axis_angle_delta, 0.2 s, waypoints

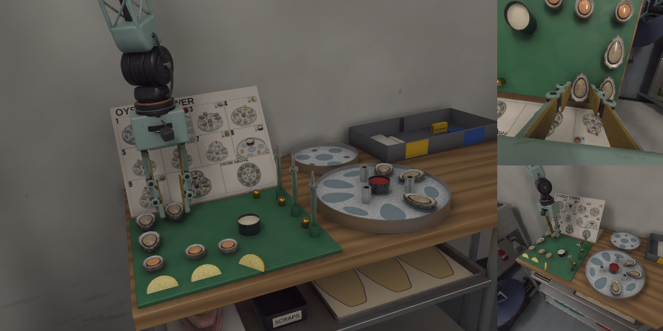R 457 525 51, 0 0 -100, -100 0 0, 47. Base. Camera 400 -397 505, 25 89 -38, 95 -31 -9

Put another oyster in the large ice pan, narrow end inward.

position: 3.3 -1.8 9.0; rotation: 0.00 -0.01 1.00 11.6; gripper: 4.5
base: 0.0 0.0 0.0
